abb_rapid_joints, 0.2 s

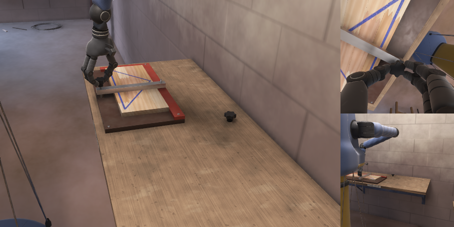R joints 95 16 -117 121 -58 -8 -6, 525 56 920, -5 11 -99, -96 -29 1, 32, tips 0 -28 176, 15 27 178, -15 26 178. Torso joints 821. Base. Camera 203 -1236 1475, 39 79 -48, 90 -43 2
MoveAbsJ [95.0,16.3,-117.1,121.3,-58.4,-7.5,-6.0], vmax, fine, tool0;
g_MoveTo 31.6;
Set_thumb [0.0,-27.9,175.9];
Set_index [15.2,26.8,177.6];
Set_middle [-15.2,25.6,178.0];
Set_torso [821.2];
Set_base [0.0,0.0,0.0];

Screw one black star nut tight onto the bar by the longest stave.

MoveAbsJ [95.1,16.5,-117.2,121.2,-58.5,-7.4,-6.2], vmax, fine, tool0;
g_MoveTo 16.7;
Set_thumb [0.0,-3.5,166.7];
Set_index [15.2,6.4,170.6];
Set_middle [-15.2,5.6,171.0];
Set_base [0.0,0.1,0.0];
